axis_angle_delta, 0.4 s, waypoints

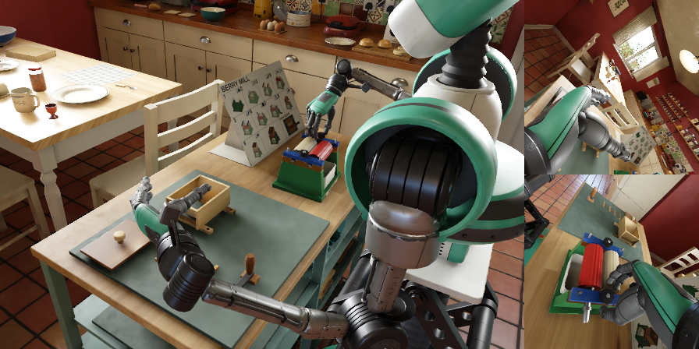R 424 -434 151, 0 0 -100, 30 95 0, 41, tips 15 18 124, 24 76 125, 6 72 124, -10 40 66, -22 39 60. L 410 280 322, 31 -95 8, -95 -30 12, 96, tips 15 12 123, 21 -106 124, 4 -106 125, -13 -107 122, -28 -104 102. Base. Camera -32 735 738, 42 -74 -52, -85 -52 5

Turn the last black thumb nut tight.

right position: -0.1 0.0 -0.1; rotation: -0.08 -0.03 1.00 1.2; gripper: 4.2; thumb: 0.0 0.1 0.0; index: 0.0 0.0 0.0; middle: 0.1 0.6 0.2; little: 0.0 0.0 0.0
left position: 0.0 0.0 0.0
base: 0.0 0.0 0.0
